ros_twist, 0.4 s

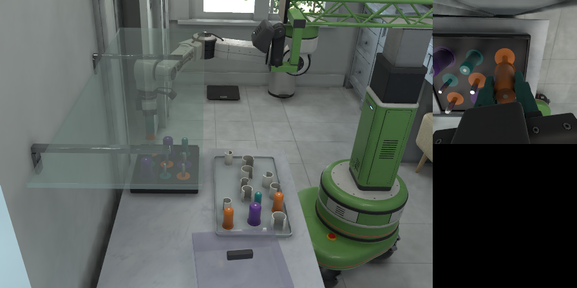R 889 238 156, 0 1 -100, 21 -98 -1, 30. Base. Camera 678 1599 929, -2 -85 -53, -100 1 3

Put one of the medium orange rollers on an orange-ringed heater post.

twist: {linear: {x: 0.001, y: 0.000, z: -0.094}, angular: {x: 0.00, y: 0.00, z: 0.00}}
gripper: {position: 0.000}
cmd_vel: {linear: {x: 0.000, y: 0.000}, angular: {z: 0.000}}
